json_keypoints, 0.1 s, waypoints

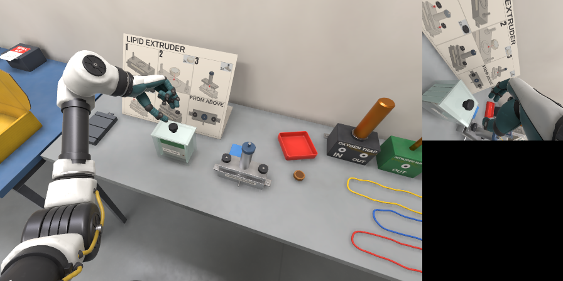R 567 -309 209, -27 -55 -79, 89 -46 2, 42, tips 14 18 124, 24 75 125, 6 75 125, -10 40 66, -21 39 60. Base. Camera 106 -359 637, 62 -10 -78, -13 -99 2
{"arm": {"points": [598.7, -243.4, 304.1, 539.1, -294.6, 208.2, 594.4, -323.2, 209.4], "thumb": [14.5, 17.9, 124.1], "index": [23.6, 75.2, 125.1], "middle": [6.1, 75.1, 125.3], "ring": [-9.7, 40.0, 65.7], "little": [-21.0, 38.8, 59.7]}, "base": [0.0, 0.0, 0.000]}

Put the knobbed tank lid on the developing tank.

{"arm": {"points": [599.3, -244.1, 343.5, 538.9, -295.0, 247.7, 595.4, -324.3, 248.8], "thumb": [14.4, 17.0, 124.1], "index": [23.6, 75.9, 125.1], "middle": [6.1, 75.9, 125.2], "ring": [-9.8, 40.1, 65.7], "little": [-20.7, 38.7, 59.7]}, "base": [-0.1, -0.6, 0.000]}
